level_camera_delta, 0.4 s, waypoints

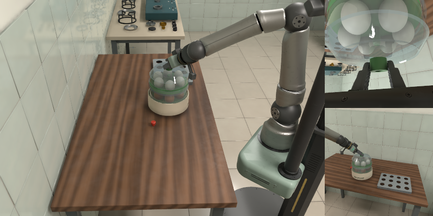R 32 648 1197, -47 63 62, -80 0 -60, 32. Base. Camera 872, 0 60 80, 100 0 0

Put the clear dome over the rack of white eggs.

R500512500500500500517 B500500500
